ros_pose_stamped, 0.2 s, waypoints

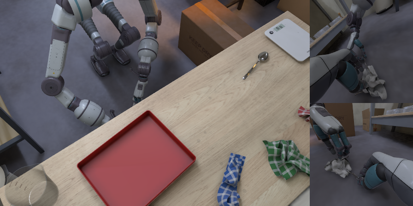R 582 -152 30, -45 30 -84, 54 84 1, 0, tips 21 48 153, 28 66 154, 7 68 154. L 503 -32 92, 0 1 -100, -69 72 1, 33, tips 21 -31 153, 30 -84 154, 6 -85 155. Base. Camera 1401 -523 1790, -41 29 -87, 58 82 0
right_pose: {position: {x: 0.5817, y: -0.1524, z: 0.0305}, orientation: {x: -0.270, y: -0.921, z: -0.083, w: 0.266}}
right_gripper: {position: 0.0000}
right_thumb: {thumb_x: 0.0212, thumb_y: 0.0485, thumb_z: 0.1531}
right_index: {index_x: 0.0276, index_y: 0.0664, index_z: 0.1536}
right_middle: {middle_x: 0.0072, middle_y: 0.0678, middle_z: 0.1538}
left_pose: {position: {x: 0.5025, y: -0.0323, z: 0.0917}, orientation: {x: 0.372, y: -0.928, z: -0.003, w: 0.000}}
left_gripper: {position: 0.0328}
left_thumb: {thumb_x: 0.0213, thumb_y: -0.0313, thumb_z: 0.1529}
left_index: {index_x: 0.0298, index_y: -0.0844, index_z: 0.1543}
left_middle: {middle_x: 0.0059, middle_y: -0.0846, middle_z: 0.1545}
base: {forward: 0.0000, left: 0.0000, turn_left: 0.000}

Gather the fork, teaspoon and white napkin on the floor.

right_pose: {position: {x: 0.5817, y: -0.1524, z: 0.0305}, orientation: {x: -0.273, y: -0.922, z: -0.078, w: 0.263}}
right_thumb: {thumb_x: 0.0216, thumb_y: 0.0804, thumb_z: 0.1382}
right_index: {index_x: 0.0288, index_y: 0.0475, index_z: 0.1454}
right_middle: {middle_x: 0.0071, middle_y: 0.0568, middle_z: 0.1484}
left_pose: {position: {x: 0.5118, y: -0.0313, z: 0.0860}, orientation: {x: 0.374, y: -0.927, z: -0.002, w: 0.000}}
left_gripper: {position: 0.0330}
left_thumb: {thumb_x: 0.0213, thumb_y: -0.0313, thumb_z: 0.1528}
left_index: {index_x: 0.0298, index_y: -0.0843, index_z: 0.1543}
left_middle: {middle_x: 0.0059, middle_y: -0.0847, middle_z: 0.1545}
base: {forward: 0.0000, left: -0.0001, turn_left: -0.001}
